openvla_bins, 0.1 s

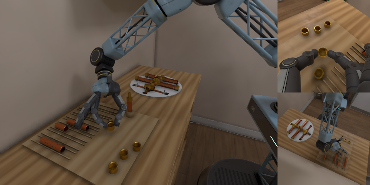R -111 111 582, 17 93 -33, -95 6 -32, 22, tips 0 -26 175, 30 111 167, 0 19 177, -30 112 166. Base. Camera 437, 1 -88 -47

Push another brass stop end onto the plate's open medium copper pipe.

128 113 121 128 128 128 13 128 128 128 128 126 129 128 128 128 128 126 129 128 128 128
